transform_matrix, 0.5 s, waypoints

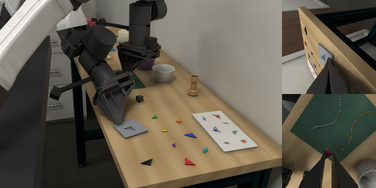R 386 62 847, -1 -1 -100, 76 65 -1, 13. L 325 -155 813, 46 -70 -55, -26 48 -84, 0. Camera 229 -778 1185, 21 88 -43, 97 -22 3
right matrix: -0.648 0.762 -0.006 0.386 0.762 0.647 -0.014 0.062 -0.007 -0.014 -1.000 0.847; gripper: 0.013
left matrix: -0.851 -0.257 0.457 0.325 -0.523 0.485 -0.701 -0.155 -0.041 -0.836 -0.547 0.813; gripper: 0.000

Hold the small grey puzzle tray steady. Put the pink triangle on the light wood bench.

right matrix: -0.627 0.779 -0.005 0.384 0.779 0.627 -0.014 0.078 -0.008 -0.013 -1.000 0.835; gripper: 0.012
left matrix: -0.851 -0.258 0.458 0.326 -0.524 0.485 -0.700 -0.155 -0.042 -0.835 -0.548 0.813
